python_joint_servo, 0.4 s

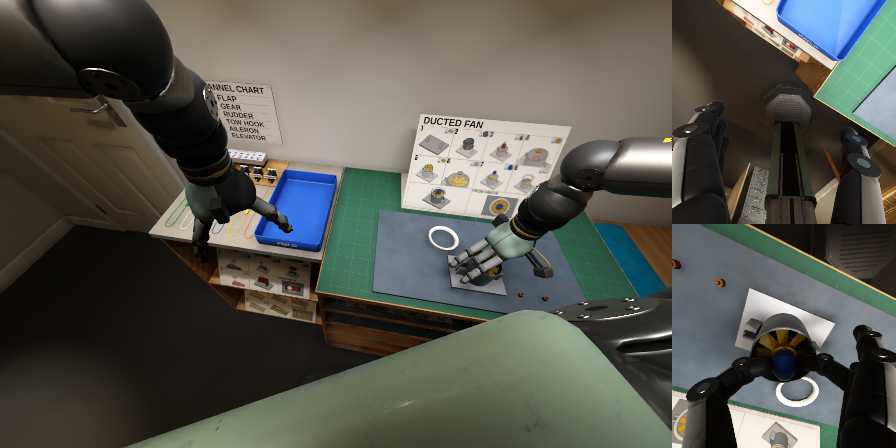R joints 19 113 -41 132 -60 3 31, 291 -476 935, 1 0 -100, 0 100 0, 21, tips 0 -20 128, 23 83 143, 0 18 130, -23 86 141. L joints 132 24 -106 121 -71 33 -82, 405 68 1121, 0 0 -100, 0 -100 0, 126, tips 0 76 145, 23 -74 147, 0 -74 147, -23 -74 147. Torso joints 750. Base. Camera 124 -22 1470, 59 -17 -79, -28 -96 0
right.servo_j([0.329, 1.968, -0.717, 2.297, -1.052, 0.052, 0.533])
right.gripper.move(0.021)
right.move_thumb(0.000, -0.020, 0.128)
right.move_index(0.023, 0.083, 0.143)
right.move_middle(0.000, 0.018, 0.130)
right.move_ring(-0.023, 0.086, 0.141)
left.servo_j([2.295, 0.416, -1.842, 2.120, -1.246, 0.580, -1.432])
left.gripper.move(0.126)
left.move_thumb(0.000, 0.076, 0.145)
left.move_index(0.023, -0.074, 0.147)
left.move_middle(0.000, -0.074, 0.147)
left.move_ring(-0.023, -0.074, 0.147)
torso.move(0.750)
base.move(0.000, 0.000, 0.000)

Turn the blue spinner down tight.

right.servo_j([0.336, 1.958, -0.726, 2.292, -1.056, 0.044, 0.722])
right.gripper.move(0.006)
right.move_thumb(0.000, -0.007, 0.122)
right.move_index(0.023, 0.078, 0.145)
right.move_middle(0.000, -0.002, 0.119)
right.move_ring(-0.023, 0.078, 0.145)
left.servo_j([2.295, 0.413, -1.842, 2.116, -1.247, 0.581, -1.433])
